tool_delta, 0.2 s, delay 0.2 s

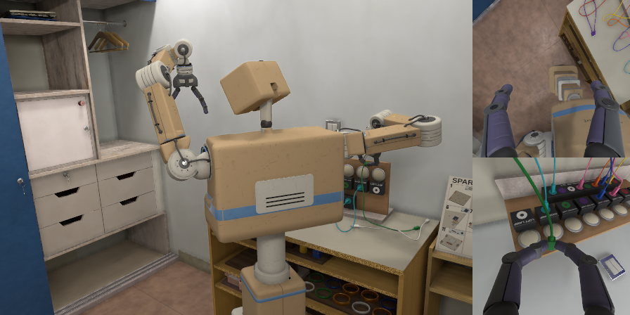R 575 446 1641, 11 70 70, -74 -41 53, 6, tips 0 -12 145, 0 11 146. L -197 152 1431, -4 99 15, 95 0 30, 126, tips 0 75 146, 0 -74 147. Base. Camera 741, -1 23 97, 100 5 0

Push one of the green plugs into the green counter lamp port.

R586569545497519492494t500511496i500482492 L500500500500500500500
